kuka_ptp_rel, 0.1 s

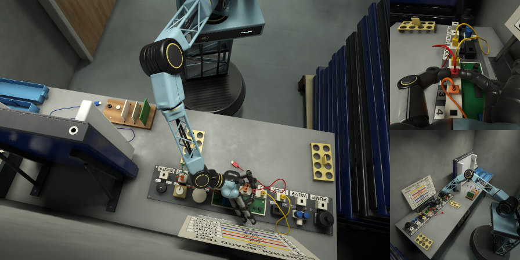R joints 34 73 34 77 44 45 -37, 903 42 70, 31 83 -46, 94 -35 0, 13, tips 0 -20 157, 30 126 156, 0 17 159, -30 126 156. Torso joints 466. Base. Camera 993 -209 1140, -36 3 -93, 15 99 -3

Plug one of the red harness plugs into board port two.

PTP_REL {A1 0.02, A2 0.27, A3 0.00, A4 -0.04, A5 -0.02, A6 -0.10, A7 -0.19}
GRIP(0.0)
